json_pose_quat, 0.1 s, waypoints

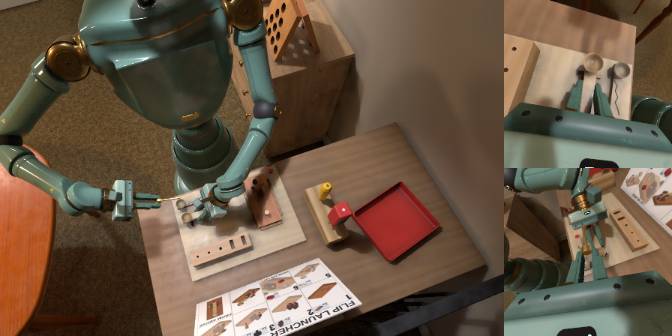R 409 -178 176, 14 81 -57, 98 -18 0, 15. L 448 -77 45, -1 -63 -78, -100 1 0, 20. Base. Camera 798 33 1078, -40 10 -91, 33 94 -4
{"right": {"position": [0.409, -0.178, 0.176], "rotation": [0.298, -0.680, -0.569, -0.354], "gripper": 0.015}, "left": {"position": [0.448, -0.077, 0.045], "rotation": [0.238, 0.665, -0.668, 0.234], "gripper": 0.020}, "base": [0.000, 0.000, 0.000]}

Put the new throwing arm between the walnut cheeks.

{"right": {"rotation": [0.299, -0.678, -0.570, -0.354], "gripper": 0.000}, "left": {"position": [0.449, -0.071, 0.074], "rotation": [0.238, 0.664, -0.669, 0.234], "gripper": 0.001}}
